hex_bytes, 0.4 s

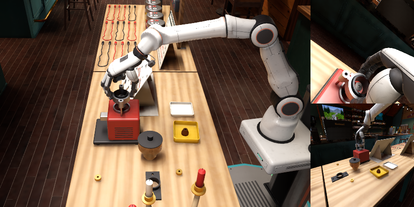R -119 771 1096, -1 100 1, -100 -1 -8, 67, tips 21 22 176, 34 111 178, 9 110 178, -15 61 80, -31 59 73. Base. Camera 1780, 2 60 80, 100 -4 0

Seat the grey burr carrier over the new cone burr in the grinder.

8057F982E8008008009D9800800800800800800800800800800800800800800800800800800
